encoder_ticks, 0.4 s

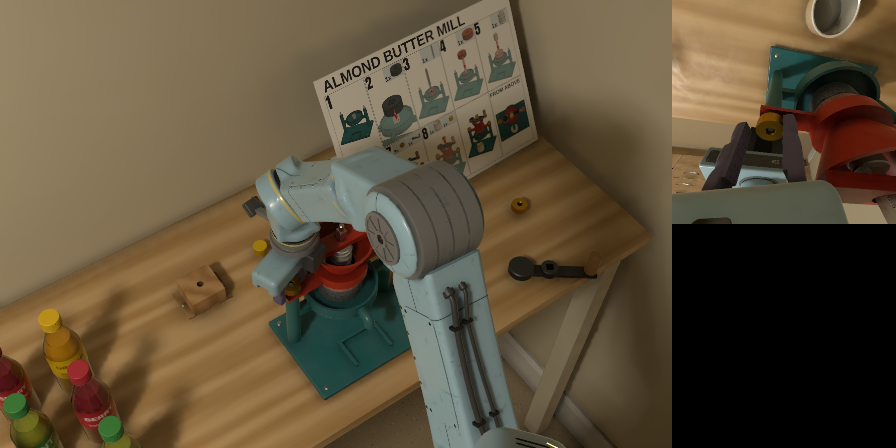R joints 8 27 7 110 -18 51 145, 527 -21 966, 0 0 -100, 39 -92 0, 37. Torso joints 508. Base. Camera -136 358 2062, 51 -35 -79, -55 -83 1
2136,2351,2124,3296,1848,2628,3699,37,508,0,0,2048

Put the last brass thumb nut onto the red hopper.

2148,2311,2130,3256,1828,2724,3622,37,508,0,0,2048
